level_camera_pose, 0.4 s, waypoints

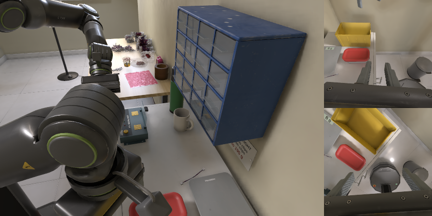R -75 336 148, 0 100 0, -52 0 -85, 110. L -176 354 462, 14 59 -80, -99 3 -15, 30. Camera 1454, 0 58 81, 100 -1 0
R481584287500600500448500415110 L456588365514559420401503485030

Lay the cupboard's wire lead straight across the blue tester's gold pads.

L469574357537514408407510464030
